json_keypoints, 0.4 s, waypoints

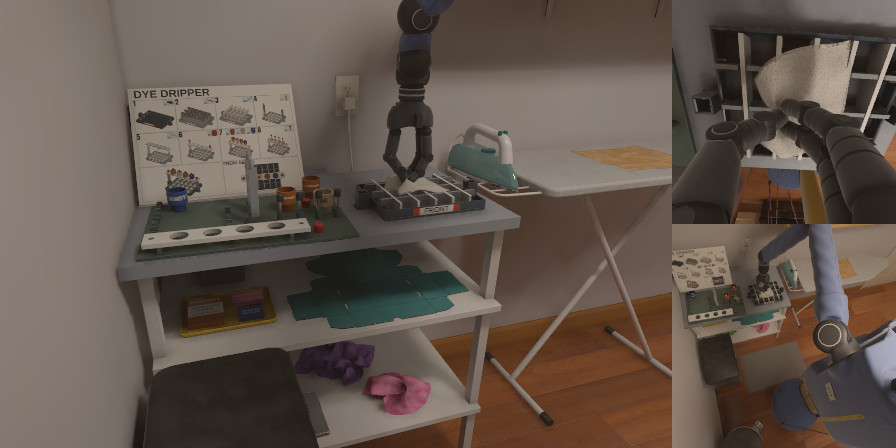R 60 -970 76, 0 1 -100, -100 9 0, 0, tips 0 -8 176, 15 5 178, -15 6 178. Base. Camera 619 -34 402, -34 -86 -39, -93 37 0
{"arm": {"points": [60.0, -970.9, 195.8, 70.3, -970.9, 75.9, 50.3, -969.2, 75.8], "thumb": [0.0, -7.5, 176.3], "index": [15.2, 5.2, 177.5], "middle": [-15.2, 5.6, 178.2]}, "base": [0.0, 0.0, 0.000]}

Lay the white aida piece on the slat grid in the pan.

{"arm": {"points": [55.2, -969.8, 186.2, 65.8, -970.1, 66.2, 45.8, -968.4, 66.1], "thumb": [0.0, 18.9, 161.0], "index": [15.2, -13.5, 167.5], "middle": [-15.2, -16.1, 167.4]}}
